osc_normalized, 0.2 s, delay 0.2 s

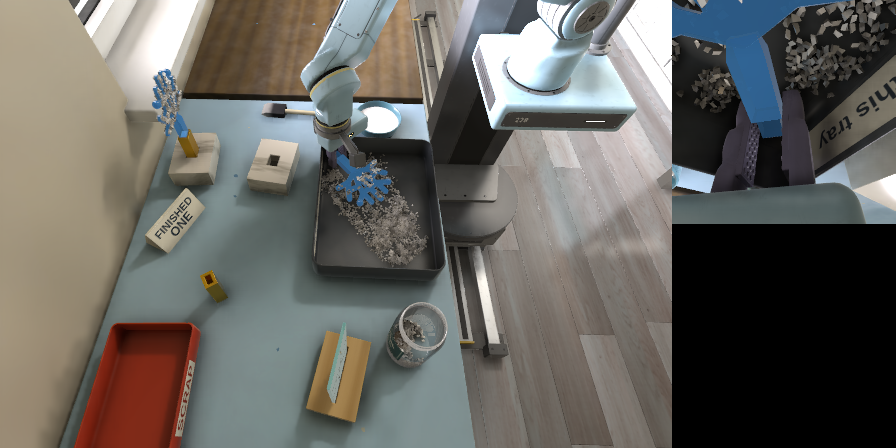R 354 -503 17, 4 4 -100, 68 -73 0, 17. Base. Camera 865 -498 614, -51 0 -86, -2 100 1

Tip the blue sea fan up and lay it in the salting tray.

[0.000, 0.000, 0.000, 0.000, 0.000, 0.000, 0.67, 0.000, 0.000, 0.000]
